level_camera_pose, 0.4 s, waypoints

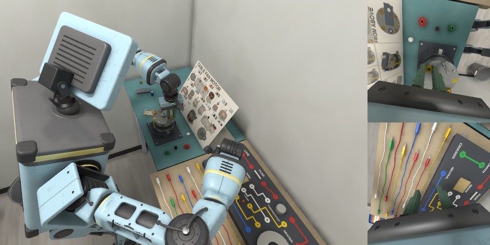R 167 782 389, 0 100 -1, 48 1 87, 42. L -42 802 755, 0 100 0, -95 0 -31, 18. Base. Camera 1794, 2 75 66, 100 -3 0
R542695347500600499548501587042 L489700439500600500405500469018 B500500500

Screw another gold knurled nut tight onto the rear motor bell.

L489700439500600500415500553000
